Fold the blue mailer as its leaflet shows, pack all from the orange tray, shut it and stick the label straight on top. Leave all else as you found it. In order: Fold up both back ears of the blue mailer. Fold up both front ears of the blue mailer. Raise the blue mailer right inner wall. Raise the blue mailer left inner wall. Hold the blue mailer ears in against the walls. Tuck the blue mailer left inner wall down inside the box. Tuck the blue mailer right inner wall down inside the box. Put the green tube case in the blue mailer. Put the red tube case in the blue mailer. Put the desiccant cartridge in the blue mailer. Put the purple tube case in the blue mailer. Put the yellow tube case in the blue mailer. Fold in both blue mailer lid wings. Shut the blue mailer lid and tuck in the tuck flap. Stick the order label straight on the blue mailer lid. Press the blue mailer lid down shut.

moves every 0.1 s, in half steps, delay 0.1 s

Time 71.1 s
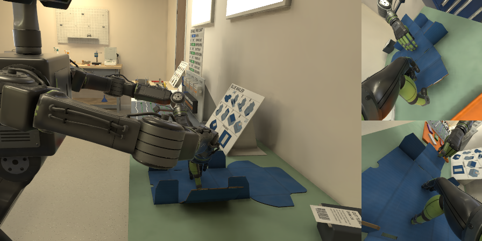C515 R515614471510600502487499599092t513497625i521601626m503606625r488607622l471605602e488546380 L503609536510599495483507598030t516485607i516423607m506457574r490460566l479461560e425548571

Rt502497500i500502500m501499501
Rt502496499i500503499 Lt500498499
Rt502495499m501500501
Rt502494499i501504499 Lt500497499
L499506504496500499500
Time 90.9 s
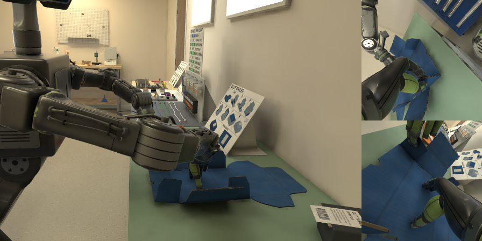C515 R516614471510599504487498599096t513488623i521606624m503606624r488607622l471605602e488547379 L481603499532594509481497598000t516460624i523448624m509448626r490460558l479460553e416543575

L540484505498500517500m496514492r499499499l500499499
L546486506496500526500
L548492505496498528500
L548498503496498528500r500498499l500499499e555498473
L548502501494500528500e558500468
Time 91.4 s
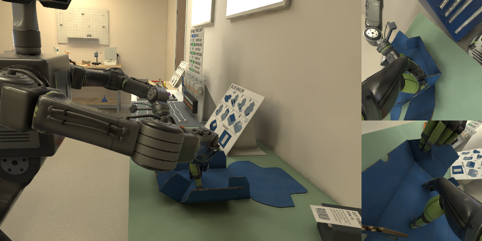C515 R516614471510599504487498599096t512489623i521606624m503607624r488607622l471605602e488547379 L490600500513599506482496598000t516461624i523448624m506448626r490459557l478459552e428542571

L548508501496500526500
L544512502497500523500
L539516501498500517500t500479491i499506498
L533518501
L527520500
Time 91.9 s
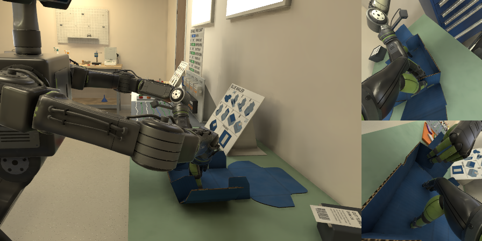C515 R516614471510599504487498599096t513489623i521606624m503606624r488607622l471605602e488547379 L500603501492600502483497599000t516461624i523449624m505447627r490457556l478458551e439544563

L523522501
L516524500t500479491i499504498m499516490
L512524499500498500500
L506520499
L502514500
